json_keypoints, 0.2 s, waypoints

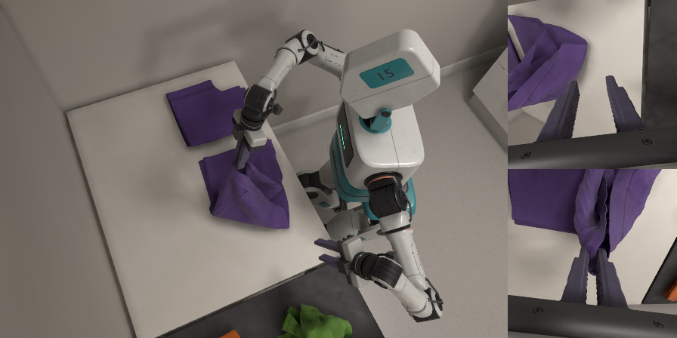R 495 100 1047, 18 23 -96, -35 92 15, 11. L 263 370 993, 40 -48 -78, -27 75 -60, 39. Base. Camera 560 737 2243, -8 -45 -89, -100 6 6
{"right": {"points": [473.7, 72.8, 1161.9, 500.3, 85.8, 1044.6, 489.6, 114.3, 1049.4]}, "left": {"points": [215.8, 427.0, 1087.5, 255.4, 392.2, 975.7, 271.6, 347.5, 1011.1]}, "base": [0.0, 0.0, 0.000]}

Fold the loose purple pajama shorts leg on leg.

{"right": {"points": [478.6, 60.0, 1156.7, 502.7, 79.8, 1040.1, 493.8, 103.4, 1045.1]}, "left": {"points": [219.2, 421.2, 1091.8, 258.8, 386.3, 980.0, 275.0, 341.6, 1015.4]}}
